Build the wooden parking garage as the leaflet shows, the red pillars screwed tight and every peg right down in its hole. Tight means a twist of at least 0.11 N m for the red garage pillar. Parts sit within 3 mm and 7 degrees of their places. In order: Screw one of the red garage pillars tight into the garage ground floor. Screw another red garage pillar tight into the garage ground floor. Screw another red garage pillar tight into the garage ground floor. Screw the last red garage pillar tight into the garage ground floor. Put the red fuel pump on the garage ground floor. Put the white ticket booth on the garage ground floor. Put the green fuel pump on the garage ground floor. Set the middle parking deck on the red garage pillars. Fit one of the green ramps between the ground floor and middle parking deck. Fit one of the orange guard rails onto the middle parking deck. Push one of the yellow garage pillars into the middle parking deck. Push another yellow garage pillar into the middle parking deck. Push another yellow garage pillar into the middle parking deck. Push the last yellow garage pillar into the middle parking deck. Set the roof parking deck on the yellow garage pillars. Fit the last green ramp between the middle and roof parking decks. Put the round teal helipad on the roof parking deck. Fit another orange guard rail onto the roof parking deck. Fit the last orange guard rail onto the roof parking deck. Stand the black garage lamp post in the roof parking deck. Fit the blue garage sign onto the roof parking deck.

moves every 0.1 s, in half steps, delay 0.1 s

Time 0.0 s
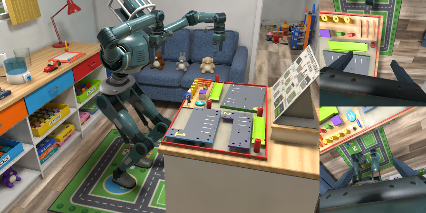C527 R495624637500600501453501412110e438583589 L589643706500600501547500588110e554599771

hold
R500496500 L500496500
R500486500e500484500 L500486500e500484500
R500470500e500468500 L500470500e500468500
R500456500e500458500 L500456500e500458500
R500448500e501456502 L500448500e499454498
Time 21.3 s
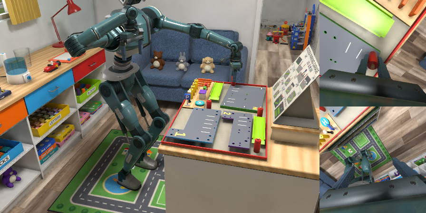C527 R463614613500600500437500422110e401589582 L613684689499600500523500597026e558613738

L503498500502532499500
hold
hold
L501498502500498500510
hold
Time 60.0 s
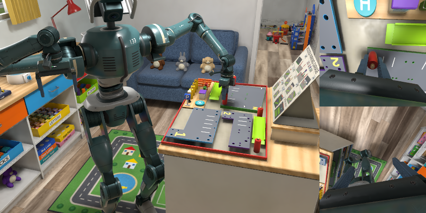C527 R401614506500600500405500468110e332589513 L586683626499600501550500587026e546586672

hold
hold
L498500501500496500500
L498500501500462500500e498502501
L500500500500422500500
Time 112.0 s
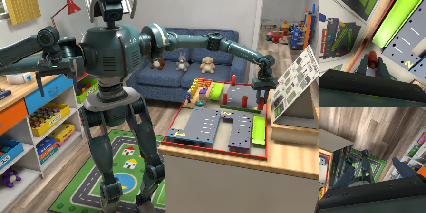C527 R401614506500600500405500468110e332589513 L625673588500600500401500490026e569605637

L500498500498426501500
L498498501500426500500
L500496500500426500500
L500496500500426500500
L500496500500426500500
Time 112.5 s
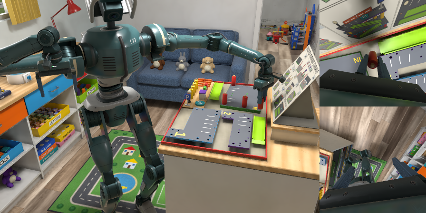C527 R401614506500600500405500468110e332589513 L625672588500600500429500430026e569605637

L500498500500426500500
L500498500500426500500
L500496500500426503500
L500496500500426503500
L499496498500426500500
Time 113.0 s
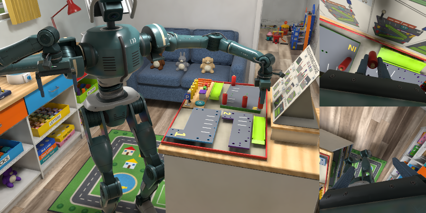C527 R401614506500600500405500468110e332589513 L625671589500600500489500401026e569605637

L500496500500426500500
L500496500500426500500
L500498500500426500500
L500498500500426500500
L500496500498426501500
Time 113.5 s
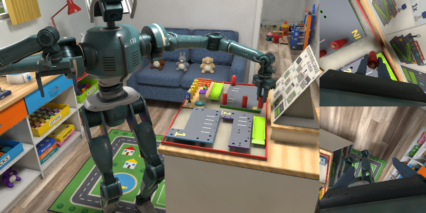C527 R401614506500600500405500468110e332589513 L625670588500600500554500416026e568605637

L500496500498426501500
L500496500501426502500
L500496500501426502500
L499496498500428500500
L500498500500436500500
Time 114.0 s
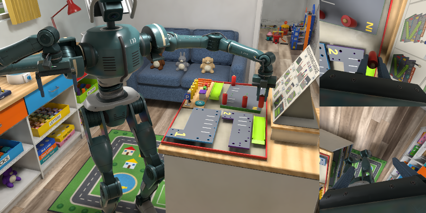C527 R401614506500600500405500468110e332589513 L625669588500600500595500469026e568605637

L500498500498444501500
L500498500498458501500
L500498500500472500500
L500500500500486500500
hold
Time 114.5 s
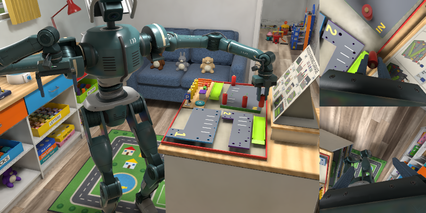C527 R401614506500600500405500468110e332589513 L625669588500600500599500513026e568604637

hold
hold
B498502501
B494507504
B488515509
B482522514
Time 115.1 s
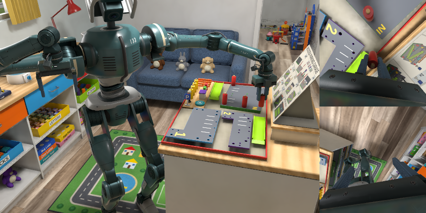C527 R402614507500600500405500468110e333589514 L625669590500600500599500516026e569604639

B476528517
B473531518
B473532519
B474531519
B477527517
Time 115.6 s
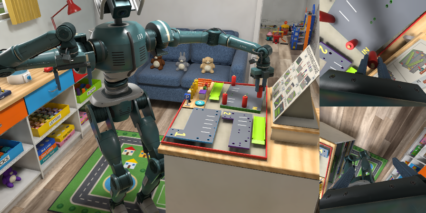C527 R414614523500600500407500462110e345589525 L631669620500600499598500522026e572604665

B481522513
B487515509
B494508505
B497504503
B495508504
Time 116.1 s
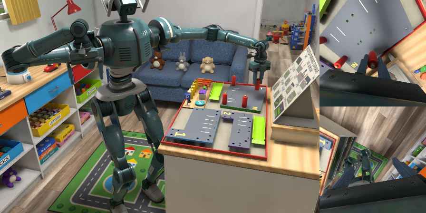C527 R422613535500600500409500458110e352589534 L635669641500600499597500526026e573604684

B490516509
B484523513
B480529516
B478532518
B478533518
